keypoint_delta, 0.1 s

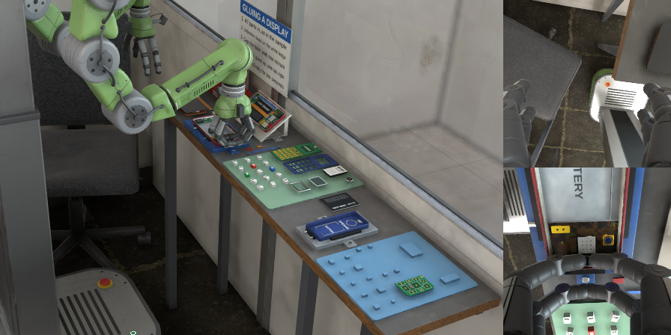R -8 948 1787, 1 100 0, 89 -1 46, 2, tips 18 -8 130, 18 10 131, -18 5 129, -18 -5 128. L -294 883 2172, 0 100 0, 57 0 -82, 126, tips 18 74 147, 18 -74 147, -18 -74 147, -18 74 147. Base. Camera 961, 2 49 87, 100 -5 0

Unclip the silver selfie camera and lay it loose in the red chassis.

R500500500504500501496500497t500515490i500477484m500482487r500518487 L500500500
